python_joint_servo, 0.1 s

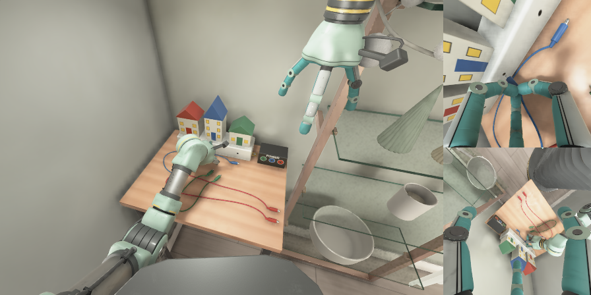R joints 124 39 -93 98 -110 133 103, 446 -207 408, 0 -1 -100, 0 100 -1, 142, tips 0 -82 147, 71 41 147, -71 41 147. L joints 37 -4 -22 80 31 -87 93, 680 22 40, 64 -20 -74, -61 -71 -34, 1, tips 0 9 133, 5 -3 130, -8 -7 134. Torso joints 371. Base. Head -2 43. Camera 109 -5 611, 73 -3 -68, -4 -100 0
right.servo_j([2.161, 0.687, -1.615, 1.710, -1.923, 2.317, 1.797])
right.gripper.move(0.142)
right.move_thumb(0.000, -0.082, 0.147)
right.move_index(0.071, 0.041, 0.147)
right.move_middle(-0.071, 0.041, 0.147)
left.servo_j([0.654, -0.077, -0.386, 1.389, 0.544, -1.524, 1.617])
left.gripper.move(0.001)
left.move_thumb(0.000, 0.009, 0.133)
left.move_index(0.005, -0.003, 0.130)
left.move_middle(-0.008, -0.007, 0.134)
torso.move(0.371)
base.move(0.000, 0.000, 0.000)
head.move(-0.042, 0.746)

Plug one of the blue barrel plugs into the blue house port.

right.servo_j([2.159, 0.690, -1.612, 1.708, -1.921, 2.315, 1.795])
left.servo_j([0.651, -0.066, -0.399, 1.370, 0.521, -1.449, 1.597])
left.gripper.move(0.000)
left.move_thumb(0.000, 0.002, 0.128)
left.move_index(0.000, 0.000, 0.126)
left.move_middle(0.002, 0.001, 0.125)
